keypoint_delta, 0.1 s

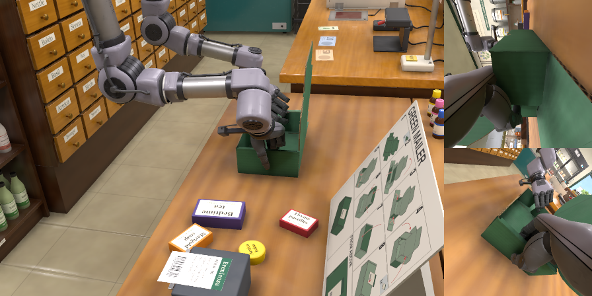R 73 626 1018, 14 99 -1, 19 -2 98, 7, tips 13 34 123, 21 56 124, 5 56 122, -12 43 55, -28 40 51. L 160 621 1225, 76 49 -43, 28 34 90, 0, tips 11 -35 110, 21 -49 110, 5 -45 63, -12 -43 55, -28 -40 51. Base. Camera 1504, -3 49 87, 100 6 0

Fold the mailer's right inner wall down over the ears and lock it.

R500504499497501507496501498t502507499i500501501m500502502r500497509l501498507 L499492499500500499500500499t500502499i500498500m500500500r500500500l500500500 B500500500
